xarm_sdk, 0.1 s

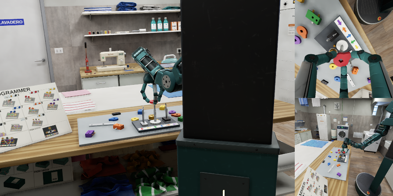R 448 374 150, 1 0 -100, -84 53 0, 43, tips 0 -30 152, 26 15 151, -26 15 151. Base. Camera -771 -27 473, 92 33 -23, 32 -94 -5
arm.set_servo_cartesian([447.5, 374.3, 150.5, -179.8, 0.3, -122.3])
arm.set_gripper_position(249)
arm.move_thumb(0.0, -30.2, 151.6)
arm.move_index(25.8, 14.9, 151.3)
arm.move_middle(-25.9, 15.0, 151.2)
base.move(0.0, 0.0, 0.0)

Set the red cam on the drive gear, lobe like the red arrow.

arm.set_servo_cartesian([447.4, 373.5, 150.4, -179.8, 0.4, -122.4])
arm.set_gripper_position(162)
arm.move_thumb(-1.0, -14.3, 145.6)
arm.move_index(9.8, 5.9, 144.3)
arm.move_middle(-7.9, -2.0, 141.2)
base.move(0.3, 0.0, 0.0)
